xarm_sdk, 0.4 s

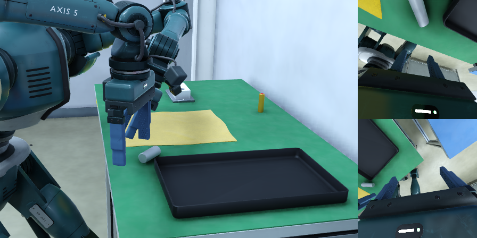R 421 -250 180, 1 0 -100, 1 -100 0, 110. L 300 25 96, -35 -27 -90, 61 -79 0, 54. Base. Camera 689 -938 487, -25 91 -33, 96 27 2
right.set_servo_cartesian([421.4, -249.6, 180.0, 180.0, -0.6, 0.3])
right.set_gripper_position(850)
left.set_servo_cartesian([299.6, 25.0, 95.9, 179.7, 26.1, 37.4])
left.set_gripper_position(414)
base.move(0.0, 0.0, 0.0)

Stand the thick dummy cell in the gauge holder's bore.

left.set_servo_cartesian([304.9, 38.7, 95.1, 179.7, 41.6, 44.9])
base.move(-0.1, 0.0, 0.0)
